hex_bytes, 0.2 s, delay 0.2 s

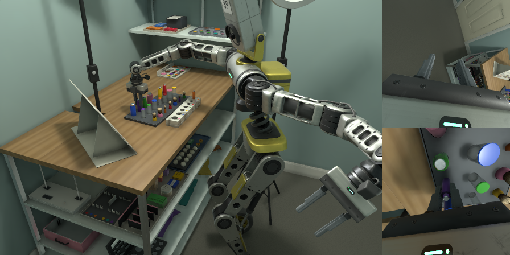R -300 743 1604, 0 100 0, 92 0 -39, 18. L 265 517 501, -71 70 -9, -50 -41 76, 50. Base. Camera 1606, 0 49 87, 100 0 0

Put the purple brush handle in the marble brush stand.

87D89F63D7EE80E7FEFFC8008008008008008008AE800800800
